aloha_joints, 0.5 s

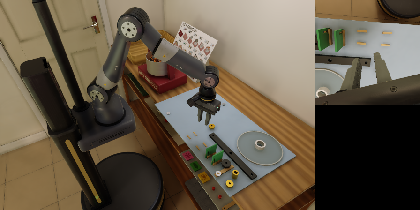R joints 42 38 81 -3 62 -62, 404 -327 159, -6 -1 -100, -36 93 1, 25. Torso joints 515. Base. Camera -44 -858 841, 31 70 -65, 89 -46 -7
[0.738, 0.671, 1.412, -0.055, 1.090, -1.081, 0.23, 0.515, 0.000, 0.000, 0.000]

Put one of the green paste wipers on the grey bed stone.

[0.885, 0.831, 1.245, -0.005, 1.067, -0.890, 0.20, 0.515, 0.000, 0.000, 0.000]
